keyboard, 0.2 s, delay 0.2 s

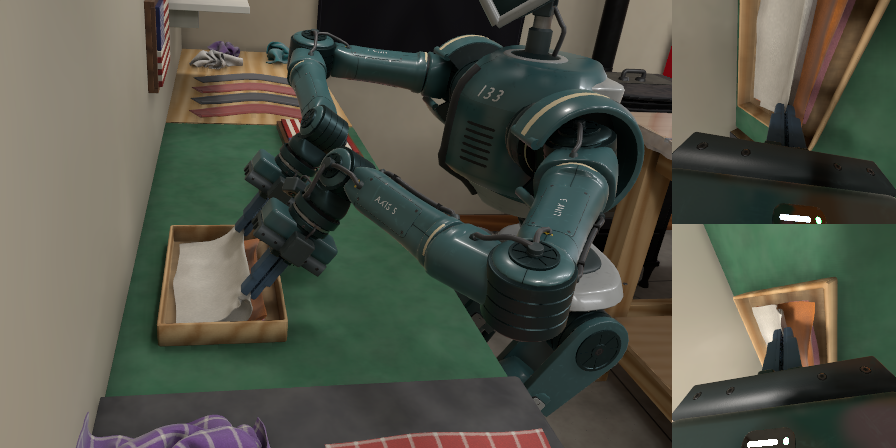R -116 476 970, -58 81 -8, 80 58 14, 2. L -81 479 784, -58 81 -10, 80 58 13, 2. Base. Camera 535, 3 43 90, 100 -8 0

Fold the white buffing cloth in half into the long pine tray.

R> d4 f3 x2 L> d4 f3 w1 x2
